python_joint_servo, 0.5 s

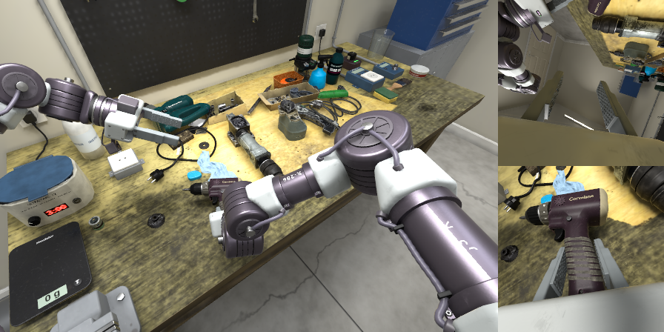R joints 87 -10 -121 103 -54 -58 -8, 498 142 924, 67 32 -66, 43 -90 -1, 45. L joints 57 63 -37 89 -69 37 50, 542 259 1150, 23 -89 -41, 96 27 -5, 60. Torso joints 797. Camera 136 19 1508, 67 12 -73, 17 -98 0
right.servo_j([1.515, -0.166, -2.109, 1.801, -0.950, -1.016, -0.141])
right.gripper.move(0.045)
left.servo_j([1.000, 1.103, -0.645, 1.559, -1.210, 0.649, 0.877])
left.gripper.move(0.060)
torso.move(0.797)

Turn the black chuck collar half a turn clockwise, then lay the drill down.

right.servo_j([1.401, -0.129, -2.144, 1.730, -0.766, -1.083, -0.361])
right.gripper.move(0.035)
left.servo_j([0.996, 1.106, -0.643, 1.563, -1.207, 0.651, 0.877])
